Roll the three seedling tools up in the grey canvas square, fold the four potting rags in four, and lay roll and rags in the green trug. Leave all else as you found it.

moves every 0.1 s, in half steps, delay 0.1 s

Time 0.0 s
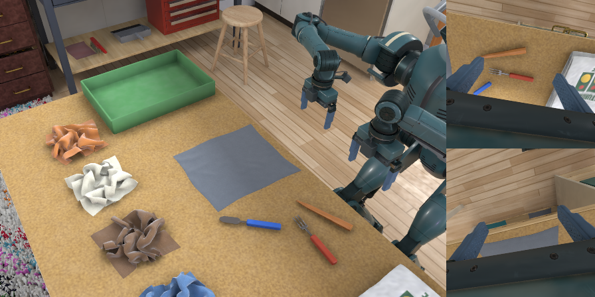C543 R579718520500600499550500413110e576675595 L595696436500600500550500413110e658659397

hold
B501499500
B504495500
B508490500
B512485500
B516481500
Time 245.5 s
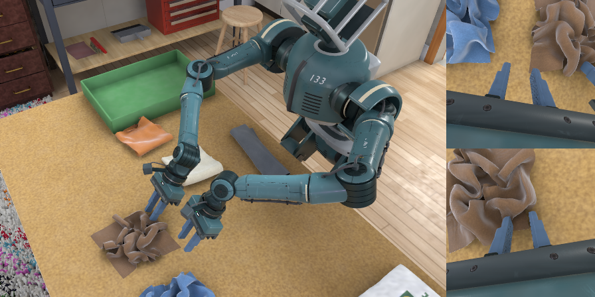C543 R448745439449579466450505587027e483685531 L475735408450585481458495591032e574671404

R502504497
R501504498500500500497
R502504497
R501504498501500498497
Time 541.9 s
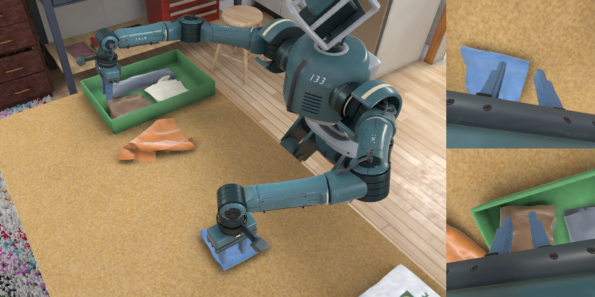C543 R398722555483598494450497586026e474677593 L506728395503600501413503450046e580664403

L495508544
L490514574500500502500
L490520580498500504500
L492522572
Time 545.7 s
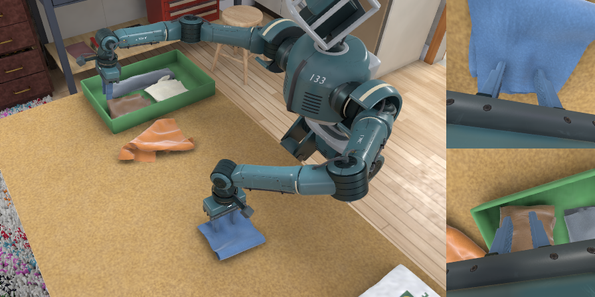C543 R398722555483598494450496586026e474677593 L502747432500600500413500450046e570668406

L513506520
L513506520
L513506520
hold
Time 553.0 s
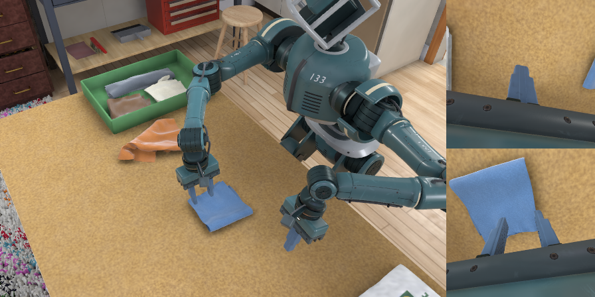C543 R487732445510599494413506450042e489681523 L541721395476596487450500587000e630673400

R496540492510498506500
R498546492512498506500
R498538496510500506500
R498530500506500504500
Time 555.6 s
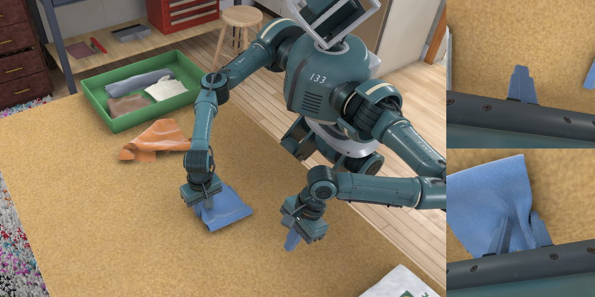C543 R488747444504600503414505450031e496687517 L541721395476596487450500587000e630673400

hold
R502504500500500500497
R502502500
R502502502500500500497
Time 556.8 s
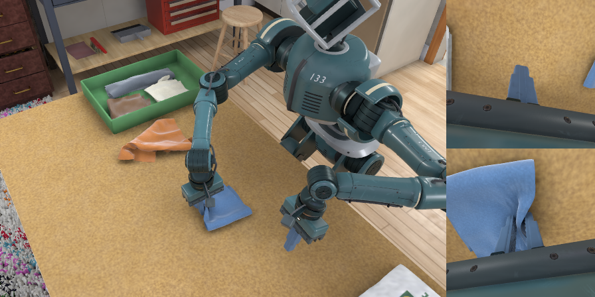C543 R489747445505600503414506450015e495687518 L541721395476596487450500587000e630673400

hold
R502504500500500500497
hold
R500504500500500500497
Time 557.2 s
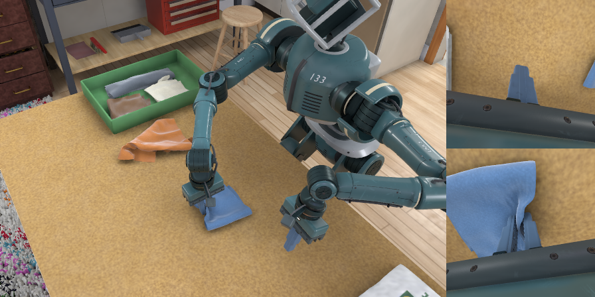C543 R489747445505600502414505450011e494687518 L541721395476596487450500587000e630673400

R500504500500500500495
hold
R502506502502500500497
hold
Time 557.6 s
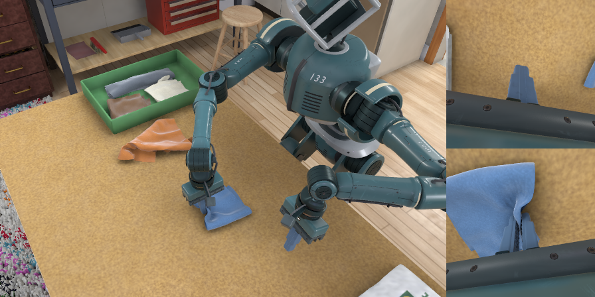C543 R489746445505600502414505450005e494686518 L541720395476596487450500587000e630673400

R500508502
hold
R500508500500500500497
hold
hold
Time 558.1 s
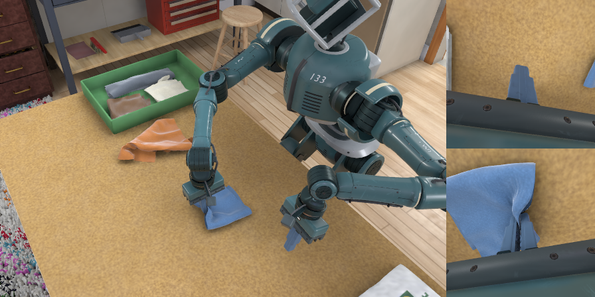C543 R490746445505600502414505450004e494686518 L541720395476596487450500587000e630673400

hold
R500494504500502502500
R504480508500502504500
R504472508498500504500
R506464506
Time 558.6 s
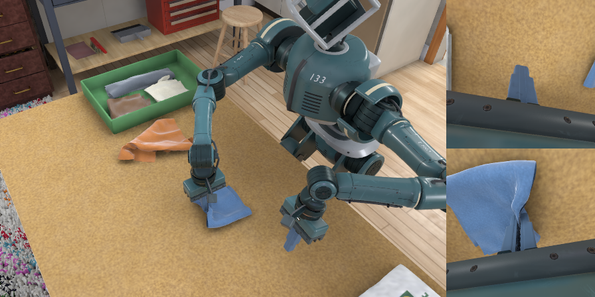C543 R490742446503600502413503450003e492684520 L541721395476596487450500587000e630673400

R506462506498500502500
R508464506
R508466508500500504500
R506468506
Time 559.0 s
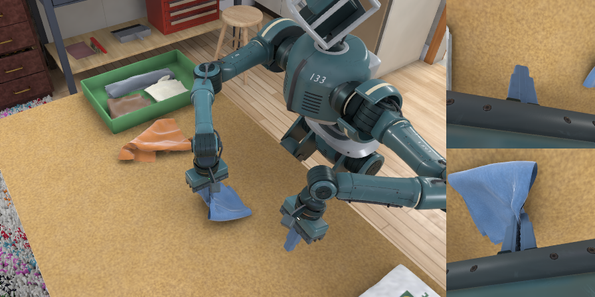C543 R491735447502600500413502450003e490681522 L541721395476596487450500587000e630673400

R504480504500500502500
hold
hold
hold
R508482506498500500500
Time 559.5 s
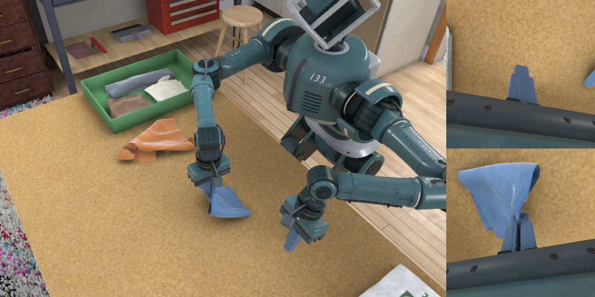C543 R492731448500600500413500450003e489679523 L541721395476596487450500587000e630673400

R516464512498500502500
R518456515498500504500 L500500500
R518458517
R515458518500500502500
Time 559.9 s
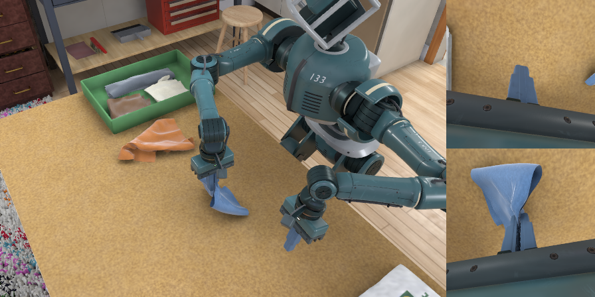C543 R495724450498600499413498450003e487674526 L541721395476596487450500587000e630673400

R515458518498500502500
R513460520498500504500
R513460522
R511458528500500502500
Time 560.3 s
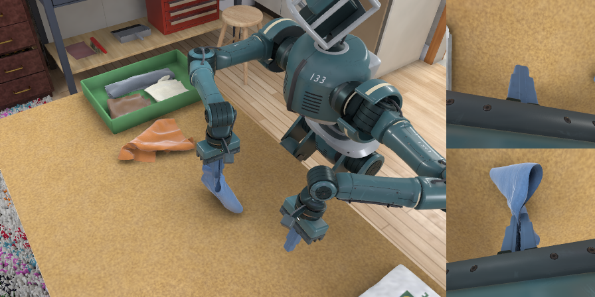C543 R498715455496600497414495450003e485669530 L541721395476596487450500587000e630673400

R507456534
R503456542
R499456550500498500500
R494458558e482460554
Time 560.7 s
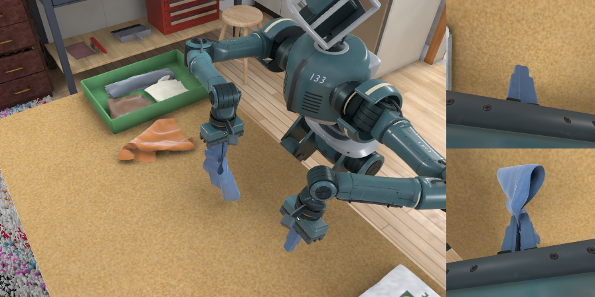C543 R500707462495600497414494450003e482666534 L541721395476596487450500587000e630673400

R492462562e482458562 Le502498502
R490470562500498500500e482476558
R488476560500498502500e482488558
R486486558e488476560
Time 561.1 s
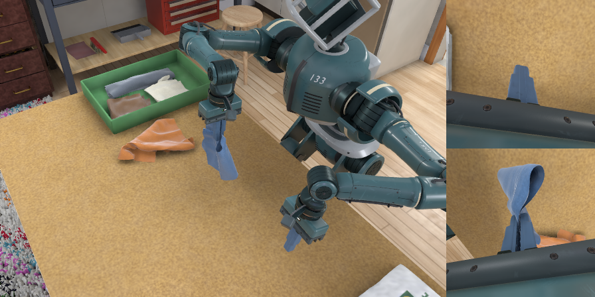C543 R498698475495600496414493449003e478659547 L541720395476596487450500587000e630672400

R486490558e492472562
R486492558500498500500
R486494556
R484492558
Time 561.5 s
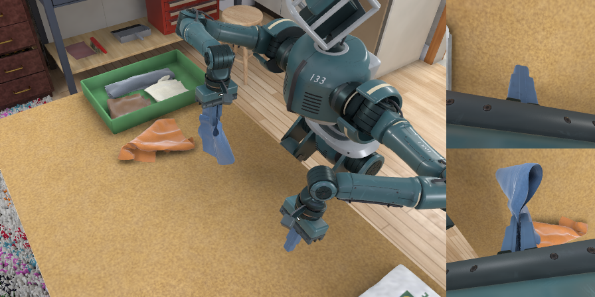C543 R495696487494600496415492448003e476655560 L541721395476596487450500587000e630672400

R484494560
R484494560500498500500
R482496560
R480496561
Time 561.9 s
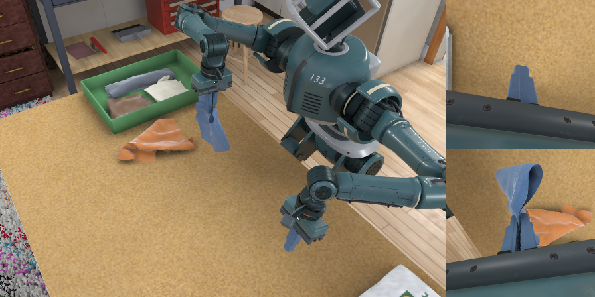C543 R491694502494600495416492447003e474657576 L541721395476596487450500587000e630672400

R478496561
R478498561500498500500
R476498561
R474498563
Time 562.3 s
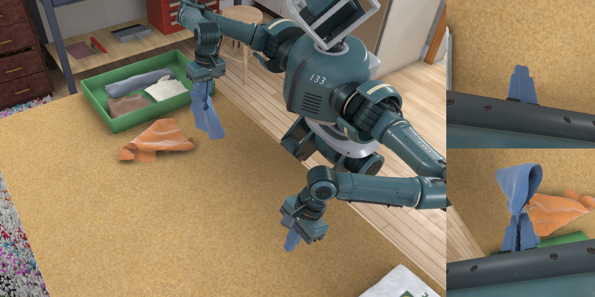C543 R486694515493600495416492446003e475660591 L541721395476596487450500587000e630673400

R476500559
R485500536500498502500
R494500512
R500500500502500500500
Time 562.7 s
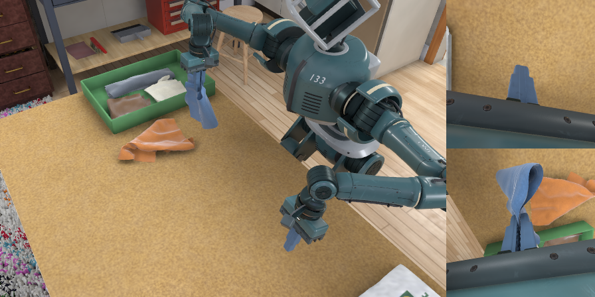C543 R482694525493600495416491446003e477663599 L541721395476596487450500587000e630673400

hold
hold
hold
hold
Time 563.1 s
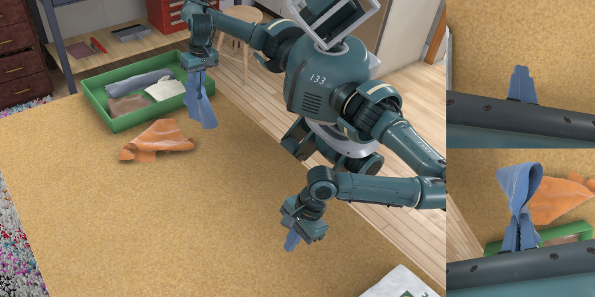C543 R482694525493600496416492446003e477662599 L541721395476596487450500587000e630672400

hold
hold
hold
hold
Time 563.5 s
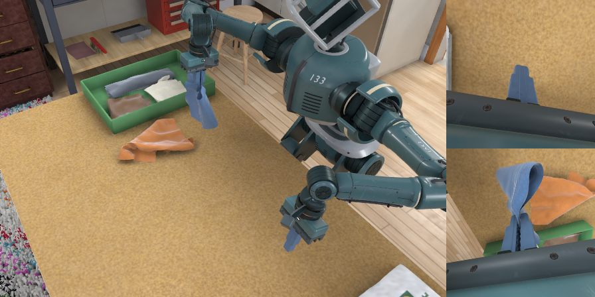C543 R482694525493600496416492446003e477662599 L541721395476596487450500587000e630672400

hold
hold
hold
hold
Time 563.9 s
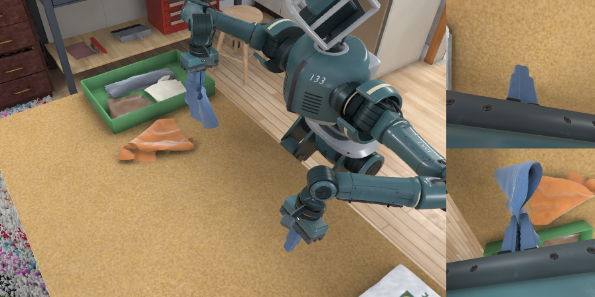C543 R482694525493600496416492446003e477662599 L541721395476596487450500587000e630672400

hold
hold
hold
hold
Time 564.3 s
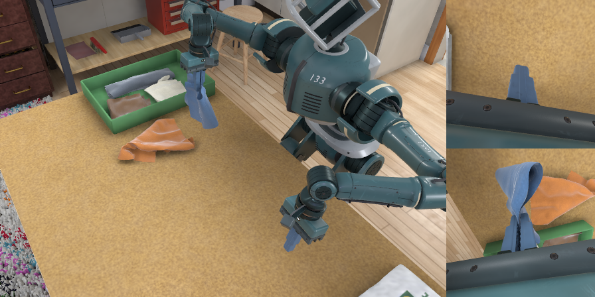C543 R482694525493600496416492446003e477662599 L541721395476596487450500587000e630672400

hold
R483498528e511502532
R468496557
R466496569498498502500
R468498569
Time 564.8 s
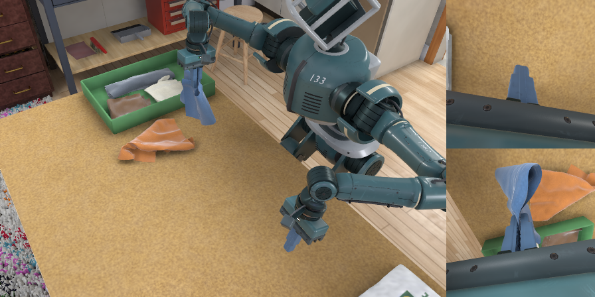C543 R478693533493600495416491446003e481664608 L541721395476596487450500587000e630672400

R472498567
R474498567
R476500565
R478500563500498500500
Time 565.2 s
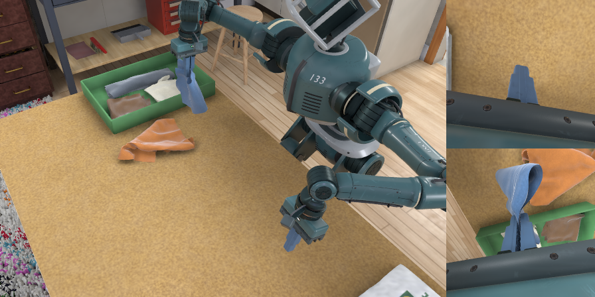C543 R472693546492600495417491445003e486668618 L541721395476596487450500587000e630672400

R478498561
R480498561
R482500562500500502500
R484500560
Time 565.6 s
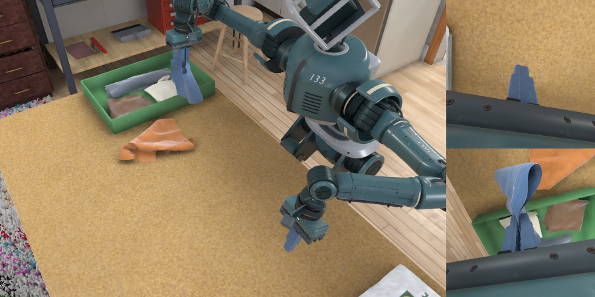C543 R467692562492600494417490444003e495672629 L541721395476596487450500587000e630672400

R488500562
R492500566
R500500568498498500500
R504500572
